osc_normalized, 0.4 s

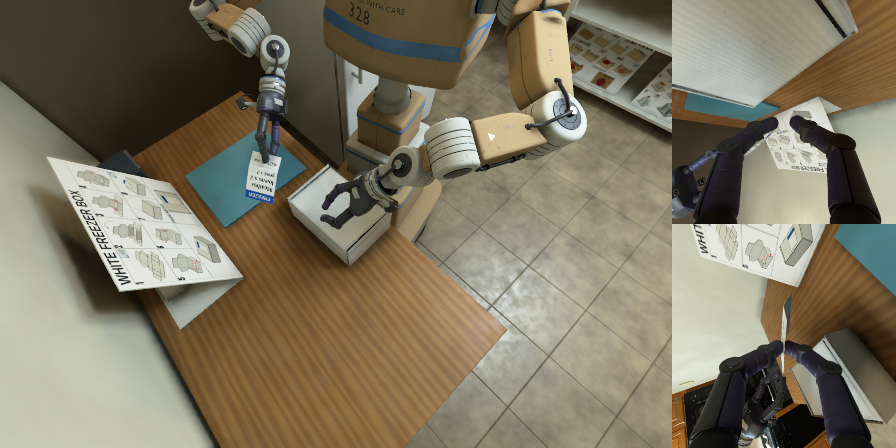R 515 -59 1018, 78 39 -49, -48 -14 -87, 0, tips 0 -7 145, 0 5 146. L 544 130 980, 35 -61 -71, 87 50 0, 12, tips 0 15 146, 0 -14 147. Base. Camera 780 378 1574, -33 -32 -89, -57 82 -8

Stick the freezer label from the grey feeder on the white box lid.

[0.028, 0.417, 0.001, -0.009, 0.005, 0.096, 1.00, 0.000, 0.000, 0.000, 0.000, 0.000, 0.000, 0.000, 0.007, -0.001, 0.000, 0.000, 0.000, 0.80, 0.000, 0.000, 0.000, 0.000, 0.000, 0.000, 0.000, 0.000, 0.000]
